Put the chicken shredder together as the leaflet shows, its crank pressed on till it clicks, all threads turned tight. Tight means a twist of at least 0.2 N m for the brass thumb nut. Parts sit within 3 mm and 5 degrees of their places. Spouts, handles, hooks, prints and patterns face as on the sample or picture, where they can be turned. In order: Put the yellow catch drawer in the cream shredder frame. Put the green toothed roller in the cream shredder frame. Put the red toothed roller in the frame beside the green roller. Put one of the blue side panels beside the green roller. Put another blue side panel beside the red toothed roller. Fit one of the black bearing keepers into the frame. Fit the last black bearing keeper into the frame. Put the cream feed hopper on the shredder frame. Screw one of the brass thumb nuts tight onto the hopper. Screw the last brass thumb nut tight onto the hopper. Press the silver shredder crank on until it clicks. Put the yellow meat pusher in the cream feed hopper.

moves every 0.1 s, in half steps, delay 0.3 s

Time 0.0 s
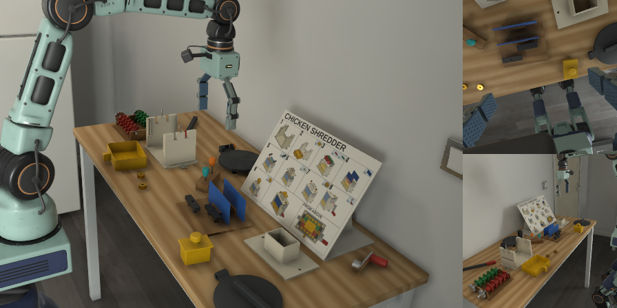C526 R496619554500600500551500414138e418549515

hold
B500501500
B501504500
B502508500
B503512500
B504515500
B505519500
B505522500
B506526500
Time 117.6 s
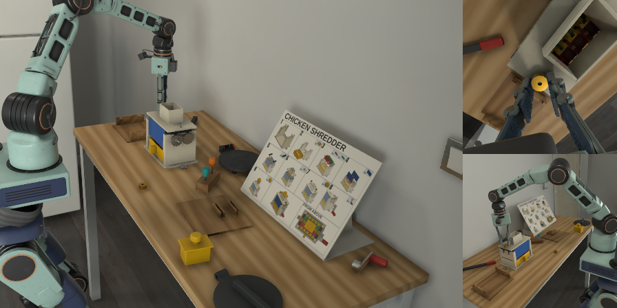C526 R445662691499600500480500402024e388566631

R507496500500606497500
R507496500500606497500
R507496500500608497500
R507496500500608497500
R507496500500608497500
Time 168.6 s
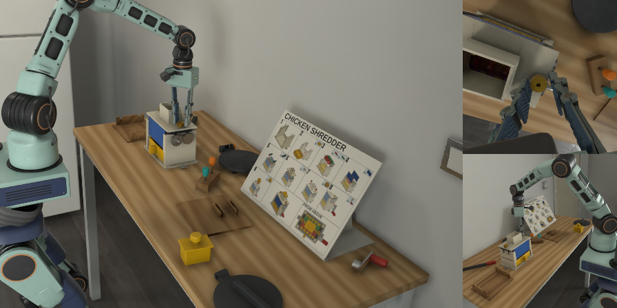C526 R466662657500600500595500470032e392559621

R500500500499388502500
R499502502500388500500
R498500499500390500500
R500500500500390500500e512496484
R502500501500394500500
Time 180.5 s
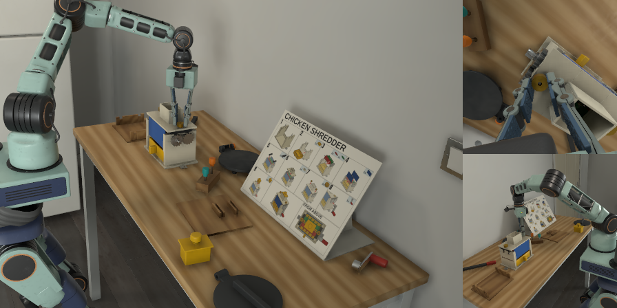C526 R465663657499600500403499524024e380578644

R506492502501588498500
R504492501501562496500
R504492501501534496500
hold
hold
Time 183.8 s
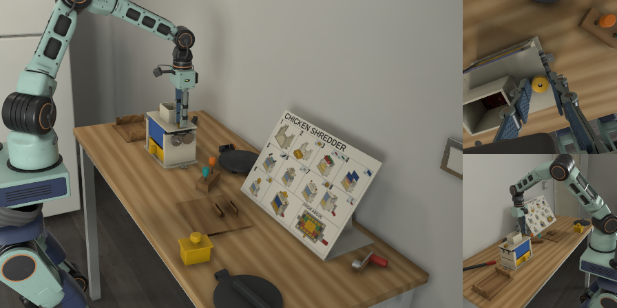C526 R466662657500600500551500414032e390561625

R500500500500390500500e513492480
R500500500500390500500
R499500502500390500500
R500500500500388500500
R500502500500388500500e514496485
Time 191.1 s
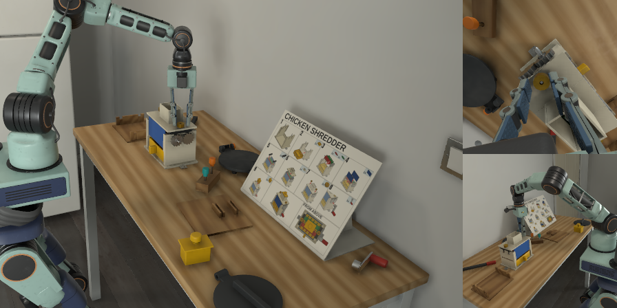C526 R466663657501600500402501482032e381574641

R500500500500436500500e508486486
R499500502500464500500
R500500500500486500500
hold
hold
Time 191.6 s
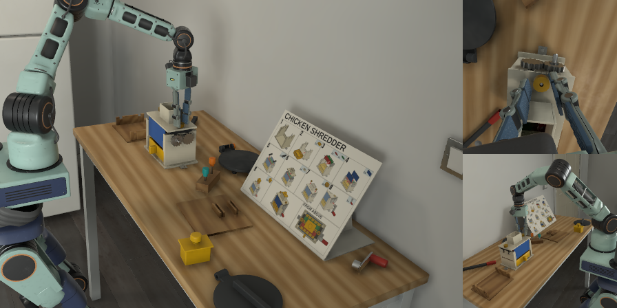C526 R466663657500600500443501418032e385568634

R500500500500502500468
hold
hold
hold
hold
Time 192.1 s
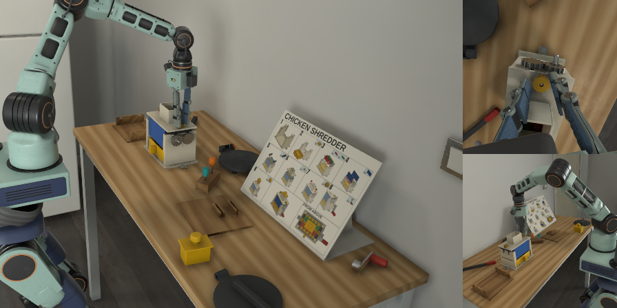C526 R466663656500600501445501417029e385567634

hold
hold
R502500504500516500500
R502498504500540500500
R502498504501568498500
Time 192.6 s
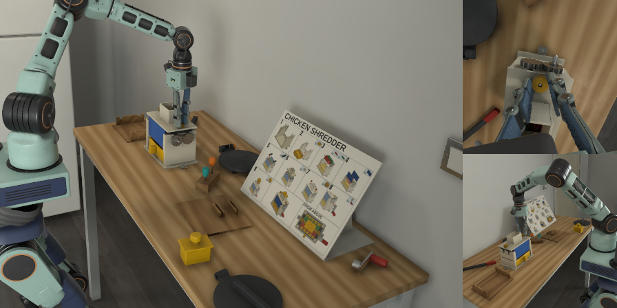C526 R466663656500600500445500417025e385567634

R502498504501590498500e487526528
R502498504501602498500
R504498505501604498500
R500500500500500500500
hold
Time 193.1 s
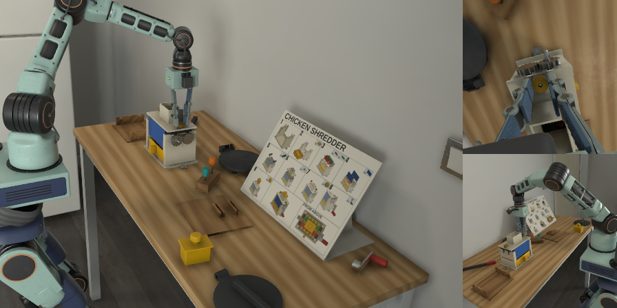C526 R466663656500600500409500457025e383571638

hold
hold
R501500498
hold
R501500498500510500500
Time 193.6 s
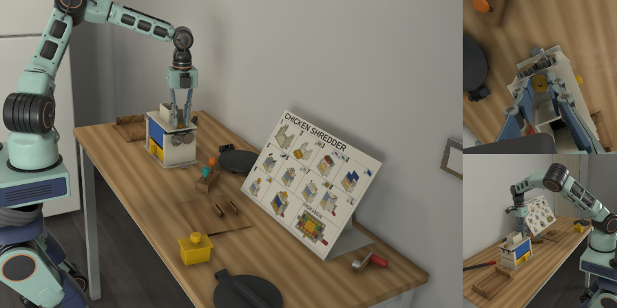C526 R466663656499600500406499465025e383571638

R501500498500524500500e494512511
R501500498500526500500
hold
hold
R502500501498504499511
hold
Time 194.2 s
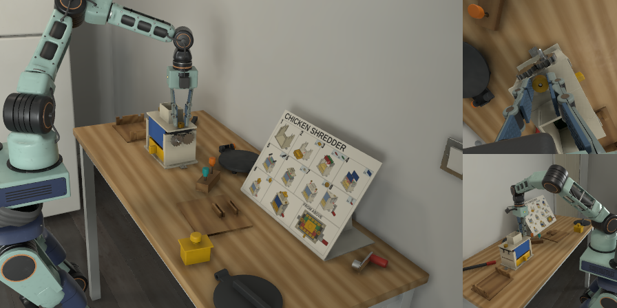C526 R466663656499600500403499475025e382573640

hold
hold
hold
R498492499
R498478499
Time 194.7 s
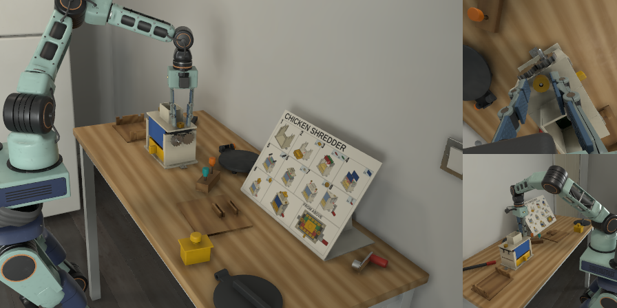C526 R466663656500600499403499478036e382573640

R494456495
R486438489
R470438477
R452450464
R450468460e451464465
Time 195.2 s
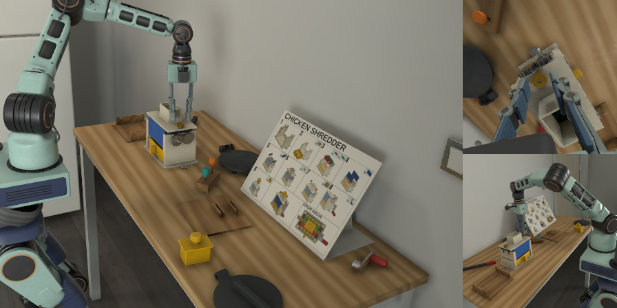C526 R465656655500600499402500478036e381571638

R463484469e465478476
R480496483e481490488
Re494498495
R498500499
hold
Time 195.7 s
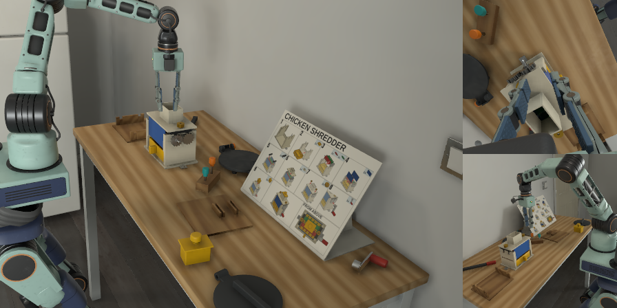C526 R455646647500600500402500478036e370562629

hold
B500499500
B501496500
B503491500
B505486500
B506482500
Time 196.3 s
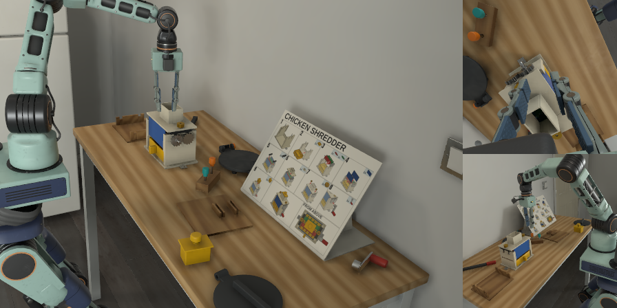C526 R454646646500600499402499478036e370561629

B507478500
B509475500
B510472500
B511469500
B511466500
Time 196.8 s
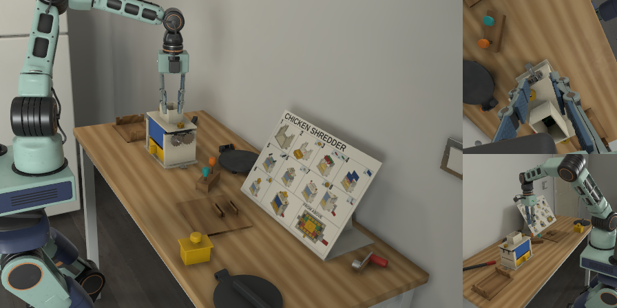C526 R460646641500600499402500478036e376562623

B512464500
B512464500
B513462500
B513462500
B513462501
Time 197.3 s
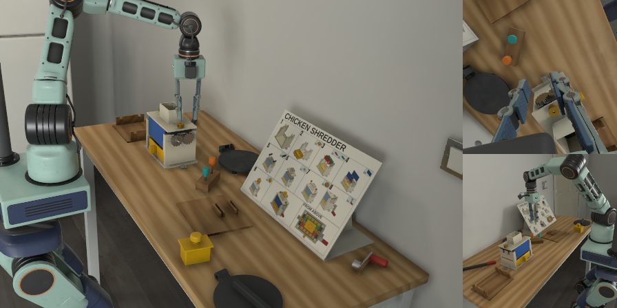C526 R474646629500600499402499478036e390562611

B512464501
B512465500
B511467500
B510469500
B509472500
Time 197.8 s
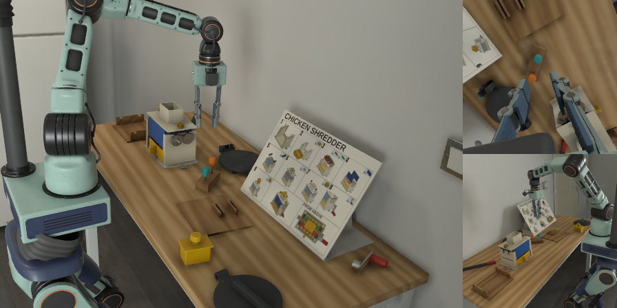C526 R490646615500600499403499478036e406562597

B508475500
B507479500
B506483500
B505487500
B503491500
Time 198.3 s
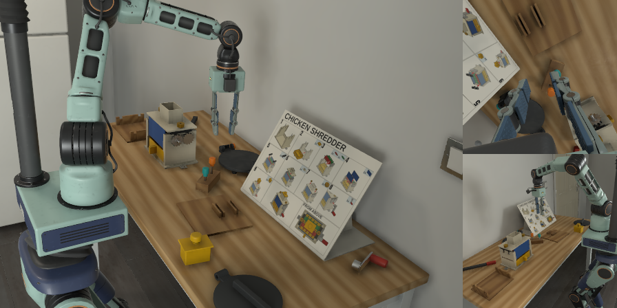C526 R503646604500600499403499478036e419562586

hold
hold
hold
hold
hold
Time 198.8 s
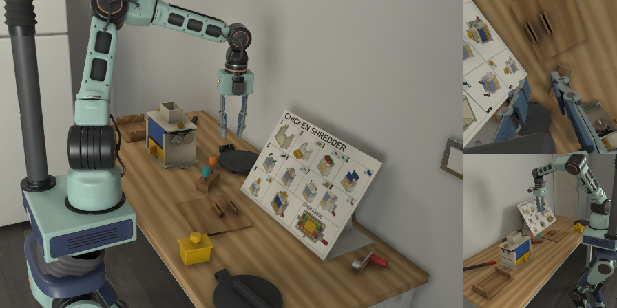C526 R508646599499600499403499478036e424562582

R506502489498494499484
R515506474498488499500
R530510450498476496500
R544514428498464493500
R554516408496456492500
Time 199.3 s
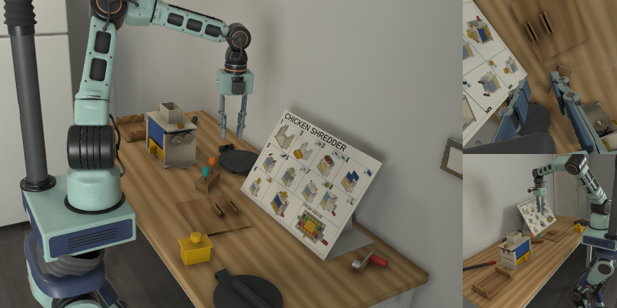C526 R508646599500600499403500476034e424561582

R560520398494450491500
R564520393494448491500e545480461
R565520391493446490500e547484461
R564522393493446490500e548486456
R564520396496446489500e553488453
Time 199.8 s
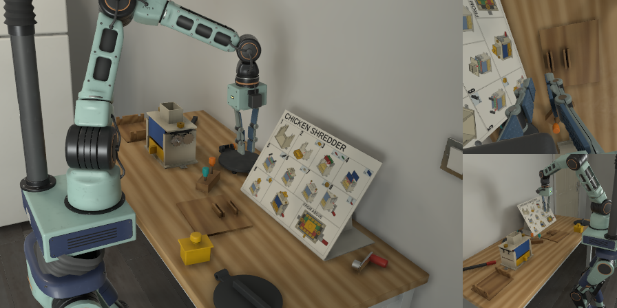C526 R521651579507600497417504445020e432556573

R564520393496446489500
R565522391493446490500
R565522394493448490500
R567520392494446488500
R564520393496446489500e569514449
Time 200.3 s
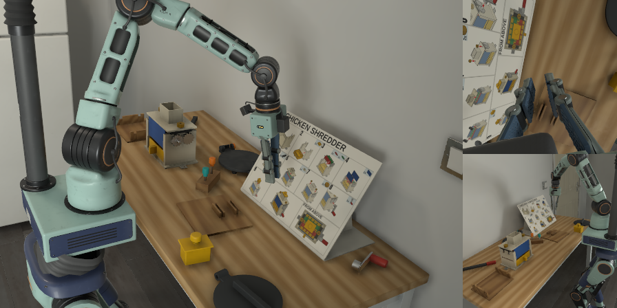C526 R539656549517599499455507411021e447553561

R565520394494446491500
R567524398493446490500
R571524403496446489500
R578522436498444489500
R589522479501444488500
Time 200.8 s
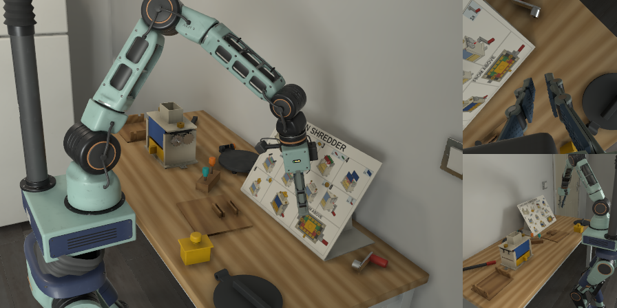C526 R556662521525597505503505400020e466556547

R599524522501444488500e574560466
R606526553503444490500e575572477
R605534567504448491500e575584477
R594544564506454492500e572592472
R568562549506464495500e558586476
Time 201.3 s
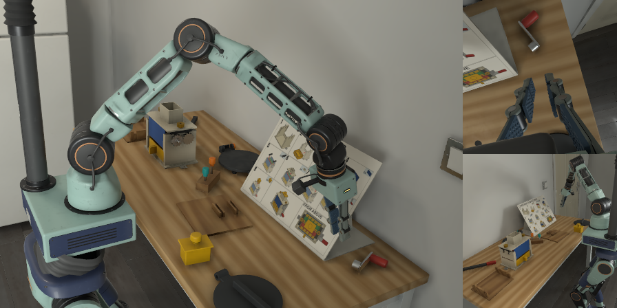C526 R579668508528594518552501415020e487568532

R541572531504478495500e541568486
R518564519e524542495
R506544509502498497500e510522500
R499522504501500498500e504508501
hold
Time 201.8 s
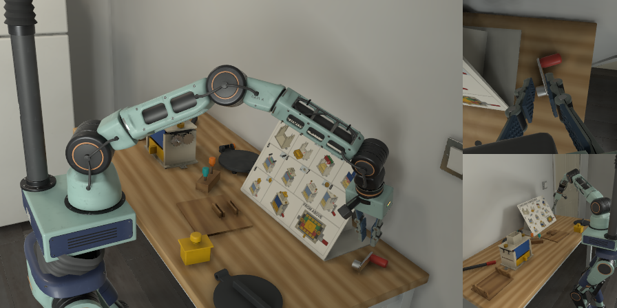C526 R600681521523592532580501440020e504591525

hold
hold
hold
hold
R503510500
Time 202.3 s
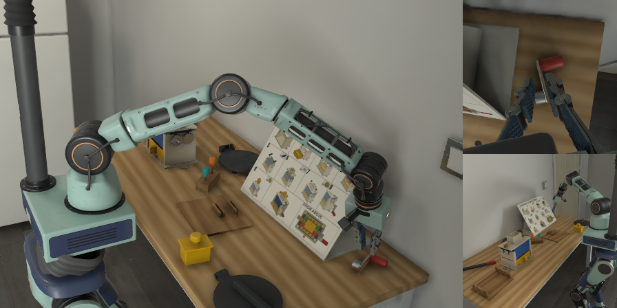C526 R600687522524591533580500441020e505594525

R503524500500498500500
R503540500
R500546500
R500540500
R499528502
R500514500
